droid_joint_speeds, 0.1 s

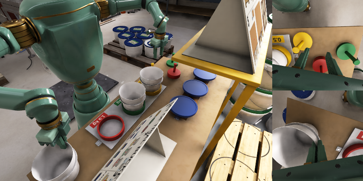R joints 100 67 -108 104 107 -91 36, 467 -393 923, 7 -10 -99, -51 85 -12, 3. L joints 101 68 -104 111 117 -96 58, 436 345 947, -1 0 -100, 25 97 0, 46. Torso joints 326. Base. Camera 856 -422 1432, -46 57 -68, 80 60 -4

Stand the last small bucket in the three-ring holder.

[0.08, 0.02, 0.02, 0.05, 0.09, -0.11, 0.05, 1.00, 0.00, 0.00, 0.00, 0.00, 0.00, 0.00, 0.00, 0.58, 0.000, 0.000, 0.000, 0.00]
